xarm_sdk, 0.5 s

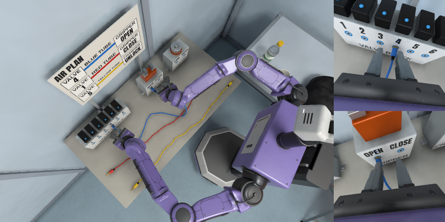R 655 -11 120, 67 -25 -70, -35 -94 -1, 30. L 729 323 118, 77 -7 -63, -9 -100 0, 30. Base. Camera 417 325 1188, 13 -22 -97, -86 -51 0
right.set_servo_cartesian([654.6, -10.7, 119.7, -179.5, -45.8, -20.8])
right.set_gripper_position(271)
left.set_servo_cartesian([729.4, 322.9, 118.0, -180.0, -50.9, -5.3])
left.set_gripper_position(271)
base.move(0.0, 0.0, 0.0)

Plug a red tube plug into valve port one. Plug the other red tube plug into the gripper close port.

right.set_servo_cartesian([549.9, -119.9, 125.1, -180.9, -47.1, -58.4])
right.set_gripper_position(407)
left.set_servo_cartesian([677.6, 401.3, 125.6, -180.5, -50.3, 28.8])
left.set_gripper_position(406)
